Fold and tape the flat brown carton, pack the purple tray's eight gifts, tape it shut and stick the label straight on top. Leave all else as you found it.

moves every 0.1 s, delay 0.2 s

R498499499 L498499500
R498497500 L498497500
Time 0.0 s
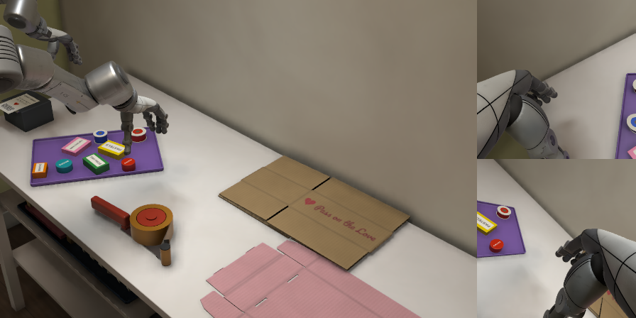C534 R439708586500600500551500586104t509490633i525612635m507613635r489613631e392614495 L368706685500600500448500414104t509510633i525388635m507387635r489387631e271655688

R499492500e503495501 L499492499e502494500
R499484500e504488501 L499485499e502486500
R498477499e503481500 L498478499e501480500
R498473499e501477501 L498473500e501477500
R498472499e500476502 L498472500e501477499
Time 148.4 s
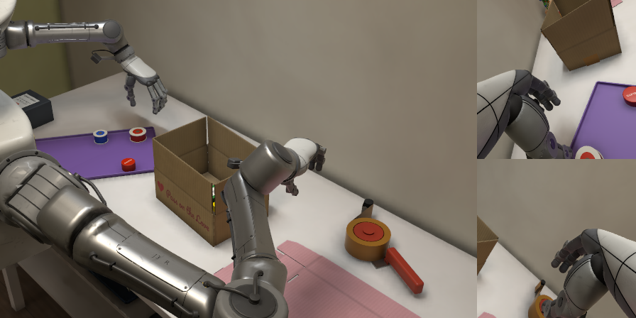C534 R533694526521591536546458578054t513516634i525585635m506586635r488587631e502670400 L426731672500600499408501539068t512491634i524407636m507407635r489406631e331666639

L497502503501499500500
hold
hold
L499516493
L497534489e500512498
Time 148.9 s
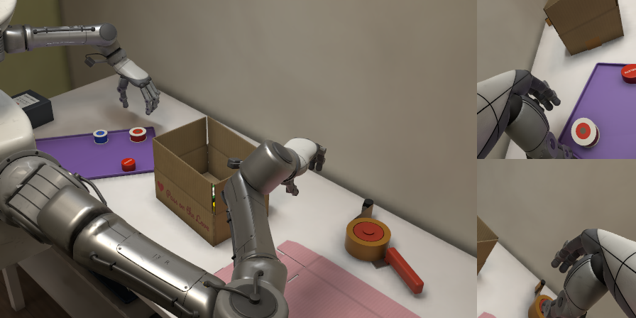C534 R533694526521591536546458578054t513516634i525585635m506586635r488587631e502670400 L423735676500600500407500536068t512491634i524407636m507407635r489406631e331667639

L497538490e502515498
L498529495
L498524497
L499521498t500498500m500502500r500502500
L500513498t501495500i500504500m500505500r500505500
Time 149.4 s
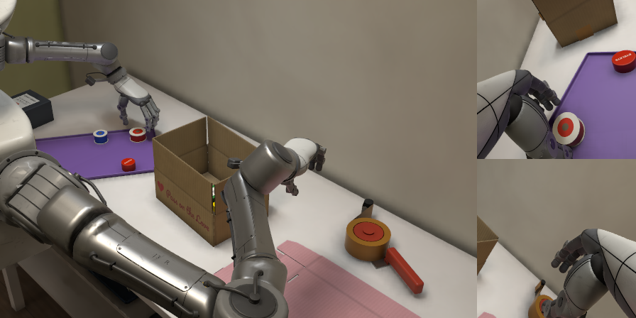C534 R533694526521591536546458578054t513516634i525585635m506586635r488587631e502670400 L422751673500600500407500536068t512491634i524407636m507407635r489406631e331674638

L499504499t501492500i500507500m500508500r500508500
Lt502490500i500510500m500510500r500510500
Lt502490500i500510500m500511500r500511500
Lt501492500m500505500r500505500
Lt500501500i500501500m500501500r500505500
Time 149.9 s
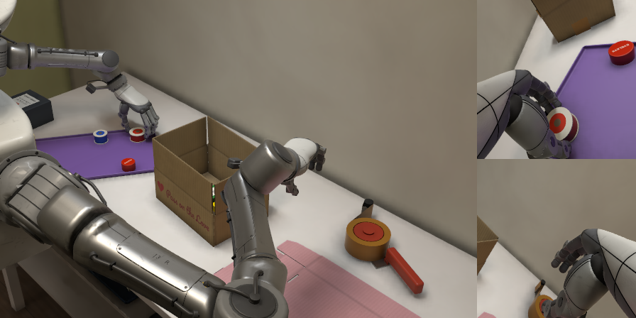C534 R533694526521591536546458578054t513516634i525585635m506586635r488587631e502670400 L422754673500600500407500536049t513482634i524417636m507417636r489418631e332676638

Lt500496499i500502499m500501499r500503500
Lt500491499i500505499m500503499
Lt501488498i500506499
L500497499t501489498
L500485498t501488498i499508499m500505499r500502500
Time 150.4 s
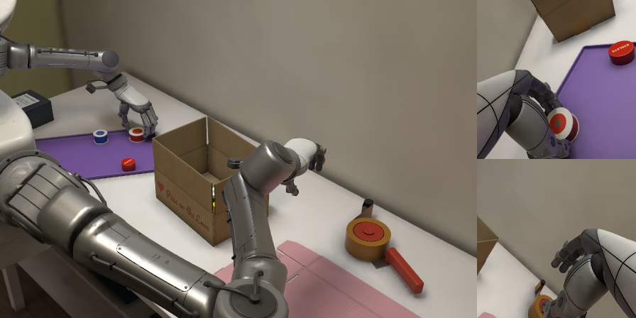C534 R533694526521591536546458578054t513516634i525585635m506586635r488587631e502670400 L422754673500600500407500536048t513482634i525418635m507417635r489423631e332676638

L502471495501501500500t501489499m500506499
L509463483501505501500t501489499
L517461469500510501500t501488499
L523460459500514502500t501487498i500506499e511483504
L526460454500515502500e517484505
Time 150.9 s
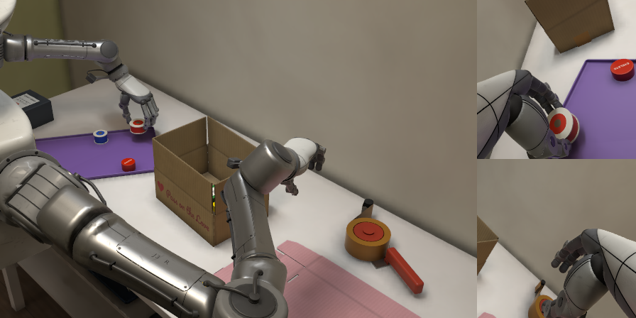C534 R533694526521591536546458578054t513516634i525585635m506586635r488587631e502670400 L426741666499600501410499543047t513482634i525419635m507418635r489425631e330670639

L528460452499515502500e522486505
L528460451499516502500t501488498i499507499
L527460451499516502500
L527461451499516502500
L527461452500516502500
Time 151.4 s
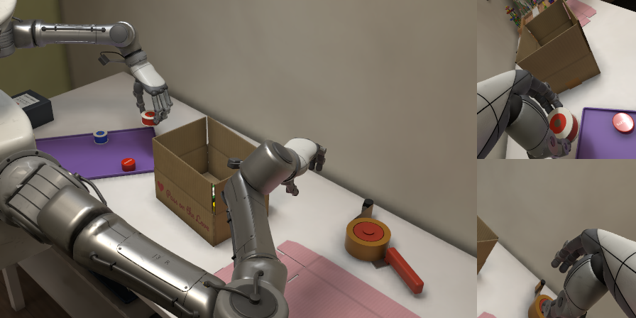C534 R533694526521591536546458578054t513516634i525585635m506586635r488587631e502670400 L440720642496600502425495566047t513481634i525419635m507418636r489425631e340662641

L528461451500515502500
Re501502502 L527462451499515502500e544488499
L527464451499515502500e545487498
L527471451500516502500
L528482450500516502500
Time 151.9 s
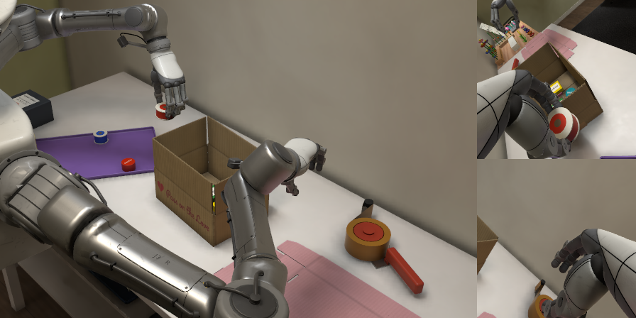C534 R533694526521591536546458578054t513516634i525585635m506586635r488587631e502670400 L456699614492600504449493586047t513481634i525419635m507418636r489425631e361656641

L529496448499515502500
L530508447499515502500
L527519450500515502500e551512481
L523527457500514501500e545515480
L516539468500509500500e530521484
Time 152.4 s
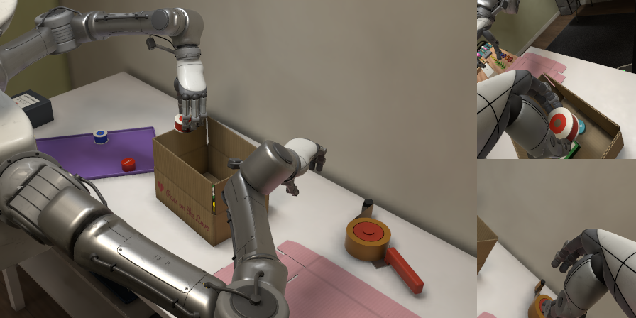C534 R534694526521591536546458578054t513516634i525585635m506586635r488587631e502670400 L470701590489599506473491596047t513481634i525419635m507418636r489425631e388658634

L510549480500504500500e517529488
L504557491500501499500e506533492
L500563498e501536493
L498564501e498536493
L498561501e498534492
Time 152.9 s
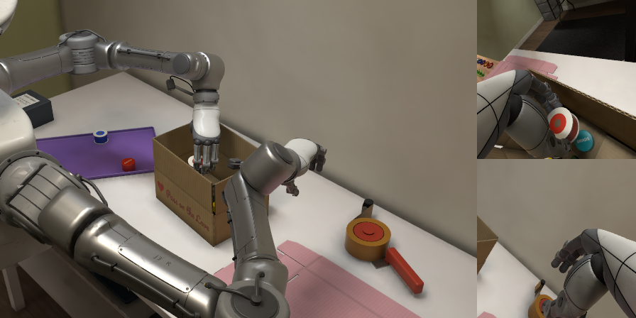C534 R533694526521591536546458578054t513516634i525585635m506586635r488587631e502670400 L475731580489599507482491598047t513481634i525419635m507418636r489425631e397673628

L498546501
L498529500
L498512501
L498503500
hold
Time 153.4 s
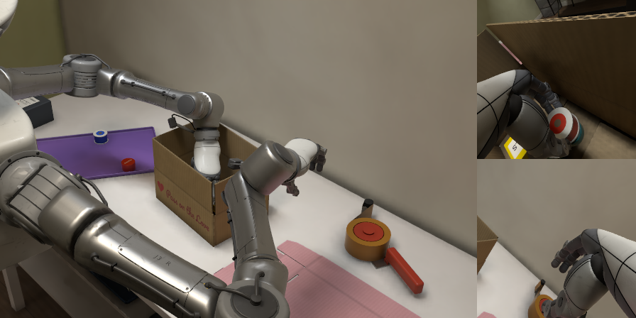C534 R534694526521591536546458578054t513516634i525585635m506586635r488587631e502670400 L475748580489599507482491598047t513481634i525419635m507418636r489425631e396684625

hold
Lt501494499i499504499m500503499
Lt500501500i500501500m500501500
Li500499500m500499500r500499500
hold
Lt500499500i500498500m500498500r500498500
Lt500501500i500498500m500498500r500498500
Lt499505500i500495500m500495500r500494500
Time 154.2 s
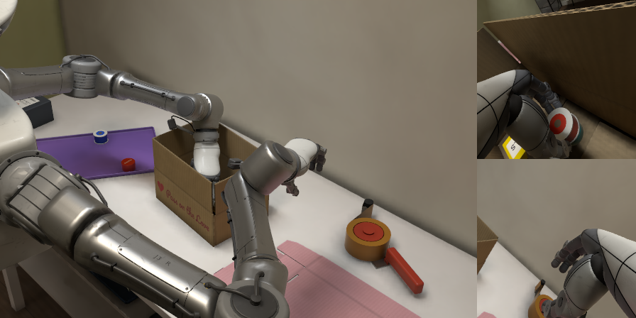C534 R534694526521591536546458578054t513516634i525585635m506586635r488587631e502670400 L475748580490599507482491598050t513483634i525417635m507417636r489424631e396684625

Li500494500m500495500r500490500
Lr500489500
Lt500501500i500498500
hold
hold
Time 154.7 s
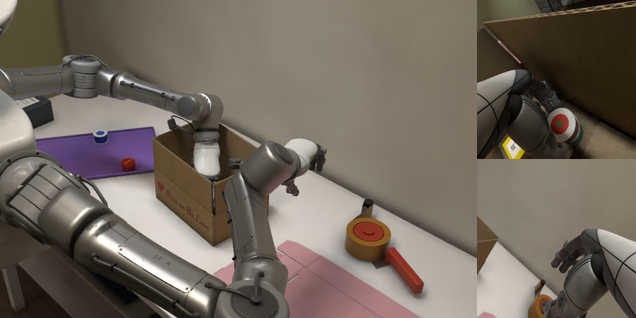C534 R534694526521591536546458578054t513516634i525585635m506586635r488587631e502670400 L475748580490599507482491598061t512488634i525411635m507411636r489412631e396684625

L498491500
L498477500
L499458500
L499442500
L498434501t500498500i500501500m499501500r500502500e503464507
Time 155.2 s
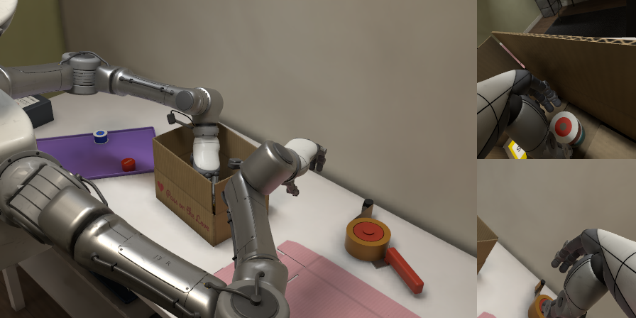C534 R534694526521591536546458578054t513516634i525585635m506586635r488587631e502670400 L475739580490599507481491598061t512488634i525411635m507411636r489411631e396680626

L497433502t500493500i500503500m499502500e503462506
L491441508500496500500t500498500i500501500r500501500e493467509
L481454517500489500500t500497500i500502500e476474515
L470468528500479500500t500502500i500501500
L460482538500471499500t500501500
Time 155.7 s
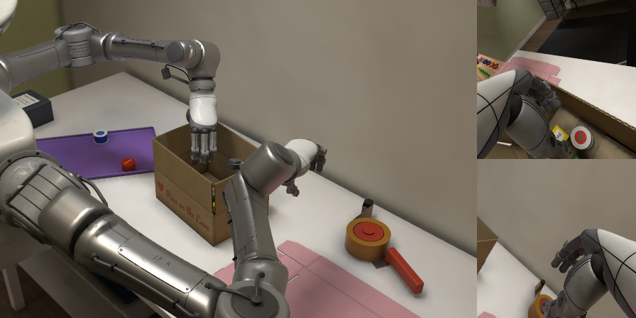C534 R534694526521591536546458578054t513516634i525585635m506586635r488587631e502670400 L470707585490599507471490595055t513484634i525413635m506413636r489412631e391662632

L453491545501466498500
L450496547501465499500
L450499546501465499500
L452503545501465499500e424483500
L455512543502464499500
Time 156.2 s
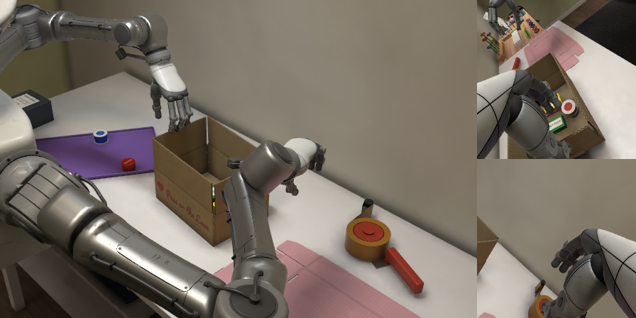C534 R533694526521591536546458578054t513516634i525585635m506586635r488587631e502670400 L446704608490599502421491560056t513485634i525413635m506413636r489412631e351656642

L459524538502464499500
L464538533502465498500i500499500
L468548530502465498500
L471555528502465499500
L471557526502465499500
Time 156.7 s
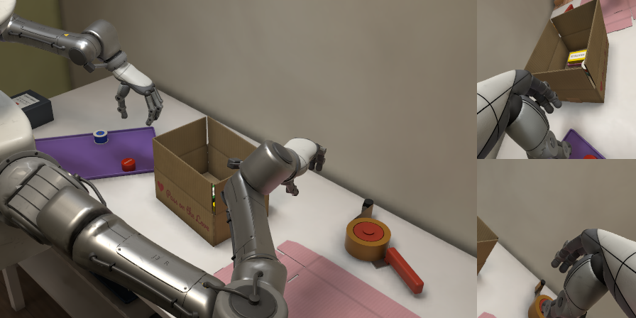C534 R533694526521591536546458578054t513516634i525585635m506586635r488587631e502670400 L429718626492600499400492506056t513485634i525413635m506413636r489412631e320654637

L477545520502472498500
L488523509501486499500
hold
L501500499501500500500
hold
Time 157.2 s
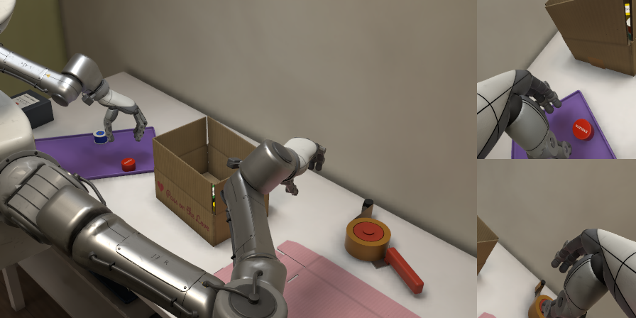C534 R533694526521591536546458578054t513516634i525585635m506586635r488587631e502670400 L420736634494600498405494468056t513485634i525413635m506413636r489412631e312663634

hold
L502518495
L504535491
L503539492
L502532495
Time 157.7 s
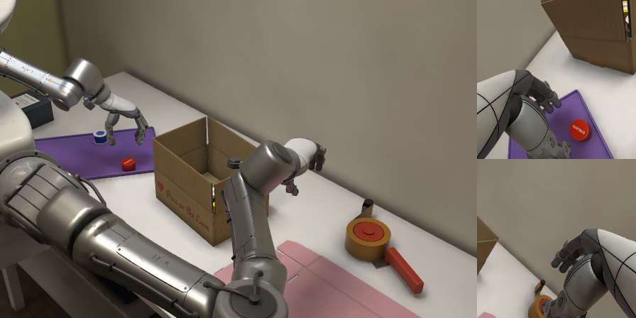C534 R533694526521591536546458578054t513516634i525585635m506586635r488587631e502670400 L421745632494600498405494468056t513485634i525413635m506413636r489412631e314669634

L500526498
L499522499t500498500i500502500m500502500r500502500
L499513499t501495500i500505500m500506500r500505500
Lt501492500i500509500m500509500r500509500
Lt502490500i500510500m500511500r500510500
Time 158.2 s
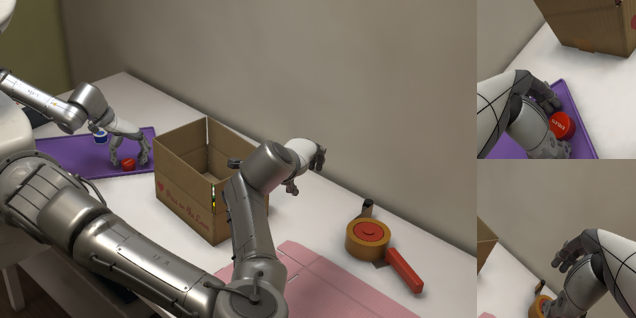C534 R533694526521591536546458578054t513516634i525585635m506586635r488587631e502670400 L421756631494600498405494468052t513483634i525415636m506415636r489414631e315680633

Lt502490500i500511500m500511500r500511500
Lt501492500i500505500m500506500r500505500
Lt500500499i500501500m500501499r500505500
Lt500495498i499502499m500502498r500504500
Lt501491497i499505498m500503498
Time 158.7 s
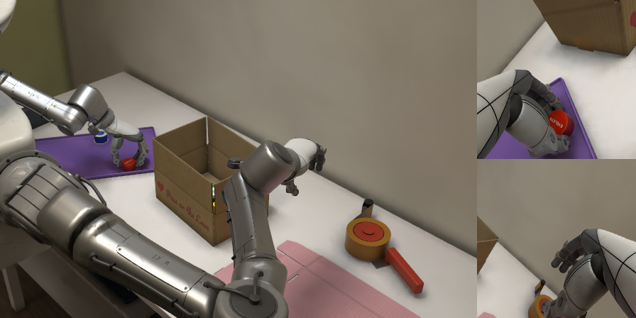C534 R533694526521591536546458578054t513516634i525585635m506586635r488587631e502670400 L421756631494600498405494468036t514477634i525424636m506425636r489427632e315680633

Lt501488498i499506499m500504499
L499497499t501489498
L500485499t500490499
L501470498500501500500t500490498i499507498
L507456493499508500500t500490498
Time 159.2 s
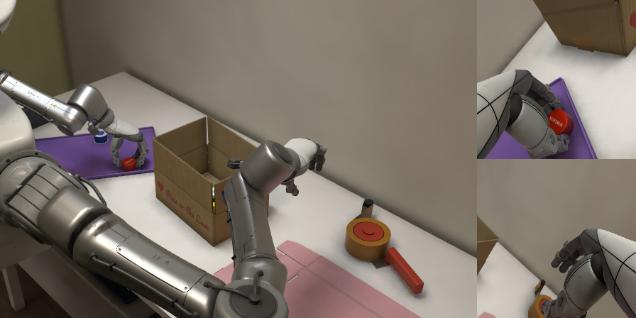C534 R533694526521591536546458578054t513516634i525585635m506586635r488587631e502670400 L422754631494600498405494468034t514475634i525424636m506424636r489430631e315678633

L513447487499515501500t500490498
L518442482499520501500t500490498
L520440480498522501500t500490498i500506499
L522440478498523501500t500490498
L523441477498524501500t500490498
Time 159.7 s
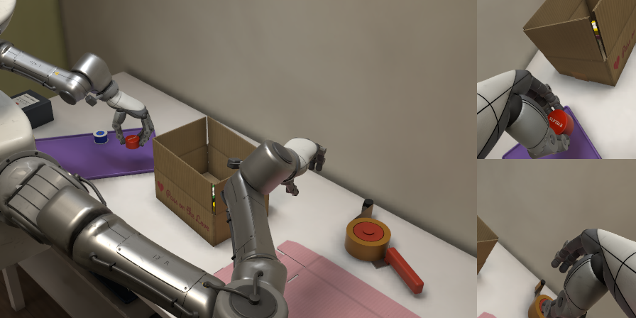C534 R533694526521591536546458578054t513516634i525585635m506586635r488587631e502670400 L429728624493600499400493494034t514475634i525425635m506425636r489430631e320661637

L526449474498524501500t500490498
L531459470498524502500t500490498e544486509
L537474464498523502500t500490498
L543485460498523501500t500490498
L546494456498523501500t500490498
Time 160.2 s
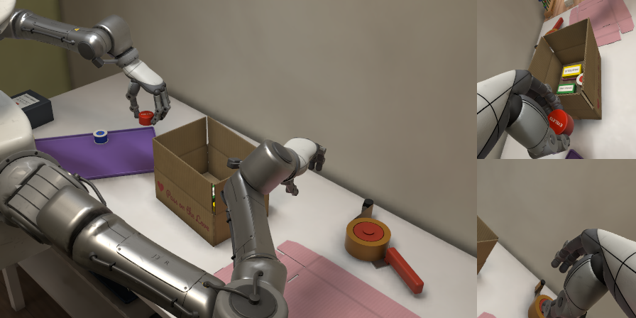C534 R533694526521591536546458578054t513516634i525585635m506586635r488587631e502670400 L444705610490599500407491536034t514475634i525425635m506425636r489430631e341652641

L547497455498523501500t500490498
L545502456498523500500t500490498
L541507459498522500500t500490498
L532519468499517500500t500490498
L523531477499511500500t500490498e535519487
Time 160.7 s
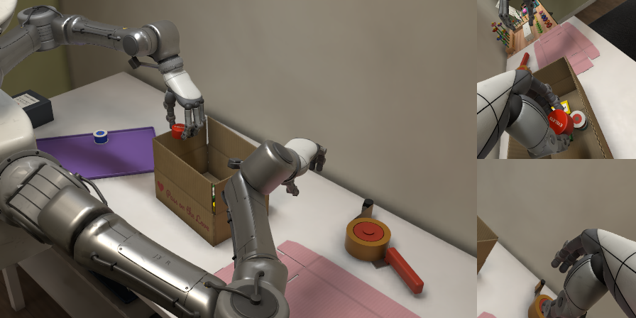C534 R534694526521591536546458578054t513516634i525585635m506586635r488587631e502670400 L468705588487599501430490571034t514475634i525425635m506425636r489430631e376659638

L512546488t500490498
L504556496500501499500t500490498
L499563500t500490498
L498561501t500490498
L497547501t500490498
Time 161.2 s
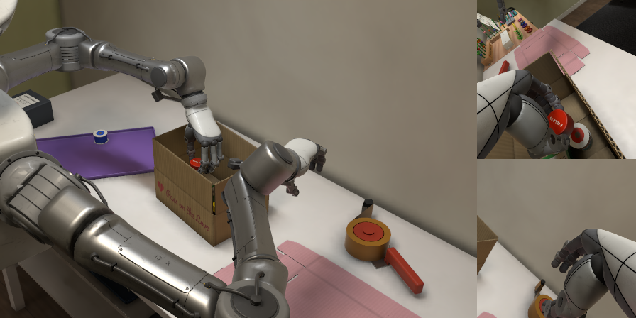C534 R533694526521591536546458578054t513516634i525585635m506586635r488587631e502670400 L475730581487599502439491578034t514475634i525425635m506425636r489430631e387673633

L498529500t500490498
L498513501t500490498
L498504501t500490498
Lt500490498
L498499500t500490498
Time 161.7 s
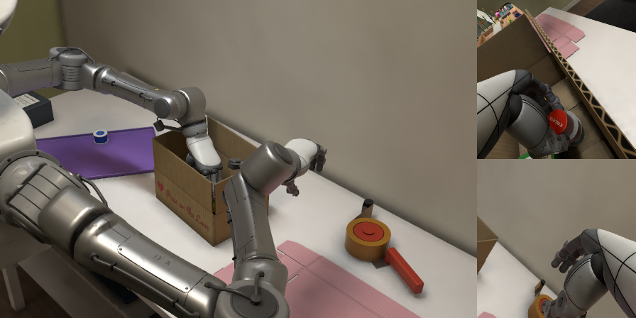C534 R533694526521591536546458578054t513516634i525585635m506586635r488587631e502670400 L475744581487599502438491578034t514475634i525425635m506425636r489430631e386681631

Lt500493499i499505499
Lt500498500i500502500m500501500
Lt500501500i500499500m500499500
Lr500499500
Li500499500m500499500r500498500
Lt500501500i500499500m500499500
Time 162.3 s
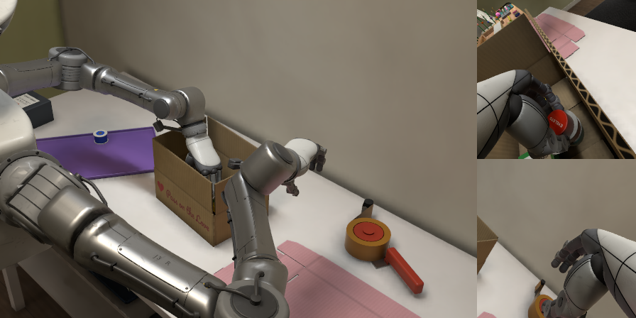C534 R534694526521591536546458578054t513516634i525585635m506586635r488587631e502670400 L475744581487599502438491578037t514477634i525423636m506424636r489430631e386681631

Lt500503500i500497500m500497500r500496500
Lt499506500i500494500m500493500r500492500
Lt499504500m500494500r500490500
Lr500491500
Li499499500m500500499
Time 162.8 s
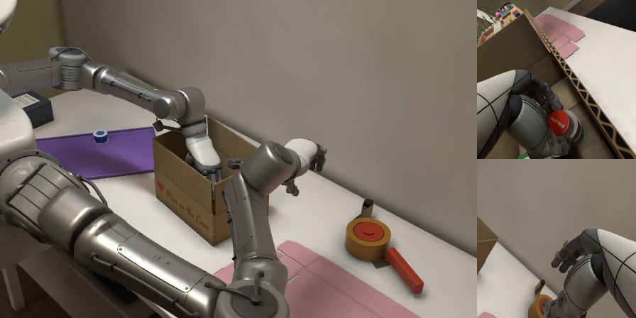C534 R534694526521591536546458578054t513516634i525585635m506586635r488587631e502670400 L475744581487599502438491578048t513482634i526418636m506417636r489420632e386681631

hold
L499497500
L499484500e503489502
L498467500
L499448500
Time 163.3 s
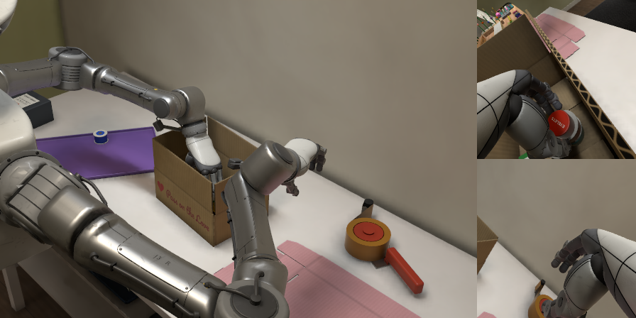C534 R534694526521591536546458578054t513516634i525585635m506586635r488587631e502670400 L475740581488599502438491578048t513482634i525417636m506417635r489416632e386680631

L498437500t500501500i500498500m500498500r500499500
L493436502t499504500i500495500m500495500r500495500
L486442505t499508500i500492500m500491500r500492500e493466507
L473456510499503500500t499508500i500492500m500492500r500492500
L460469515499506499500i500495500
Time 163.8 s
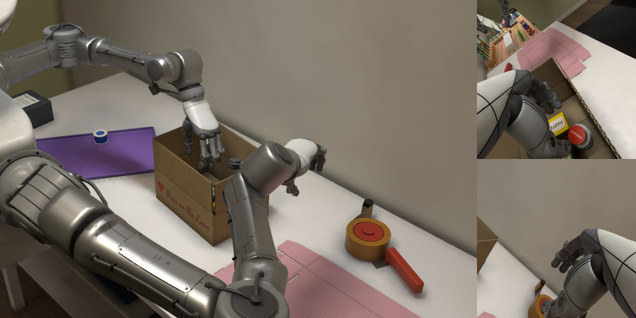C534 R534694526521591536546458578054t513516634i525585635m506586635r488587631e502670400 L471710582488599502438491578060t512487634i525411636m506411635r489410632e384663635

L447483520499507499500
L438493524499508499500
L434498526499509499500
L433498526499509499500e435489504
L434500525499508499500e435485499
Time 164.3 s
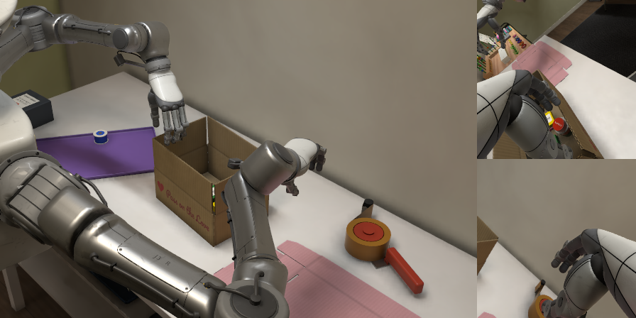C534 R533694526521591536546458578054t513516634i525585635m506586635r488587631e502670400 L443704594492600502450494586067t512491634i525408636m506408635r489407632e357657641

L434503524499508500500
L436510524499508500500
L438517524499509499500
L439525523499509499500
L440530522499508500500
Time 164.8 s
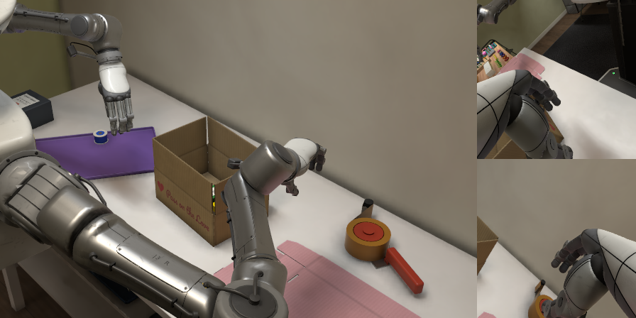C534 R533694526521591536546458578054t513516634i525585635m506586635r488587631e502670400 L413707605496600502461496592067t512491634i525408636m506407635r489407632e323650638

L441533522499508500500
L441534522499509499500
L441534523500509499500
L442534522500508499500
L442534522500508499500
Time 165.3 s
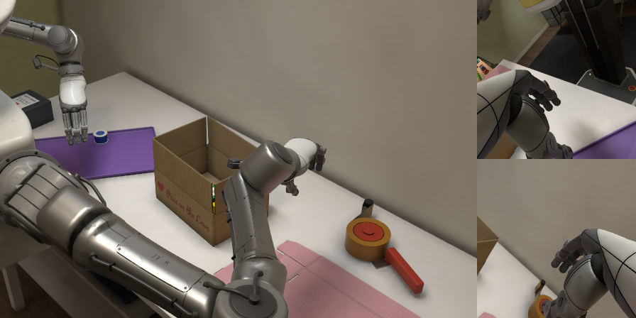C534 R533694526521591536546458578054t513516634i525585635m506586635r488587631e502670400 L383724617499600501476499597067t512491634i525408636m506407635r489407632e302642628

L444531520500508499500
L463520513500505500500
L485508505
hold
hold
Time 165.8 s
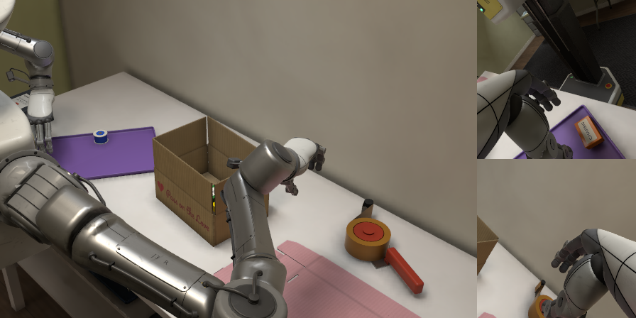C534 R533694526521591536546458578054t513516634i525585635m506586635r488587631e502670400 L362736625501600500486500599067t512491634i525408636m506407635r489407632e296638623

hold
hold
L499500499
hold
L499500498
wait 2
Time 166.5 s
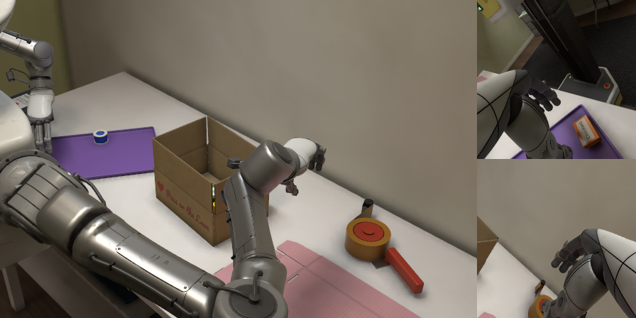C534 R533694526521591536546458578054t513516634i525585635m506586635r488587631e502670400 L362736625500600500486500599067t512491634i525408636m506407635r489407632e296638623

hold
L495518500500501500500
L490535500
L491537499e505519507
L495529500
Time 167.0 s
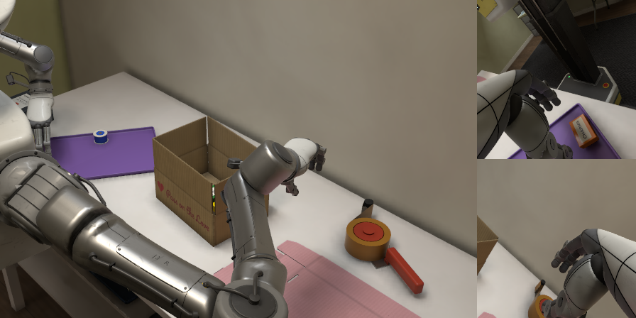C534 R533694526521591536546458578054t513516634i525585635m506586635r488587631e502670400 L360744625500600500487500599067t512491634i525408636m506407635r489407632e296642625

L498524499
L498521498t500497500i500501500m500502500r500501500
L499512499t501494500i500504500m500505500r500505500
Lt501491500i500508500m500508500r500508500
Lt502490500i500510500m500510500r500511500
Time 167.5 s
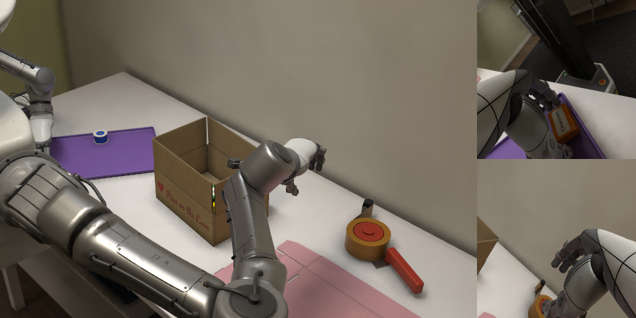C534 R533694526521591536546458578054t513516634i525585635m506586635r488587631e502670400 L359756625500600500487500599063t512488634i525409636m506409635r489408632e298650627

L500499499t502490500i500511500m500511500r500511500
Lt499500500i500501500m501500500r500505500
Lt500496499i500501499m500499499
Lt500491498i500503499m500499499
L499497499t501489498i500505499m500502499
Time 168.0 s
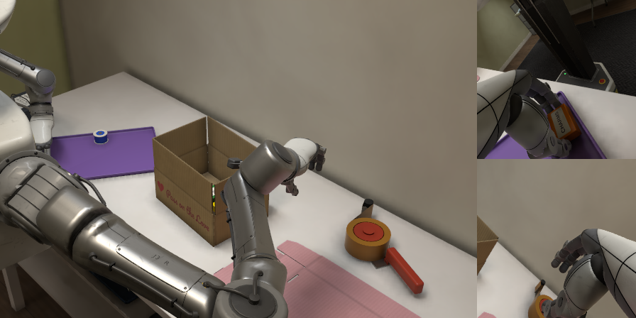C534 R533694526521591536546458578054t513516634i525585635m506586635r488587631e502670400 L359756625500600500487500599050t513482634i525416636m507416635r489420632e298650627

L500485499t500490499i499507499m500505500r500501500
L505471497t500491499i499508499r500502500
L521463491500498500500t500490499
L538460485499495500500t500489498r500502500
L550461482499493500500t500489498
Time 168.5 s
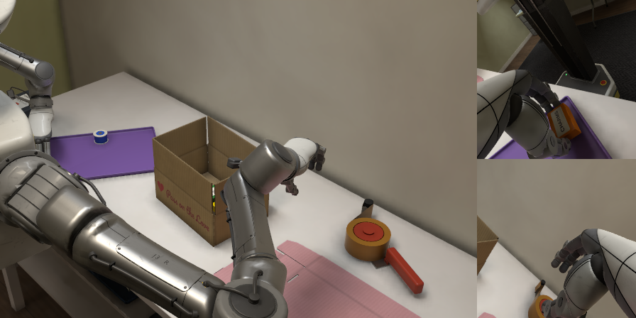C534 R533694526521591536546458578054t513516634i525585635m506586635r488587631e502670400 L363746624500600500486500599047t514480634i525417635m506417635r489422632e298644626

L555462480499493500500t500489498
L556462479499493499500t500489498
L555462479499493499500t500489499
L556462478499493499500t500489499e530510516
L556462478499492499500t500489499
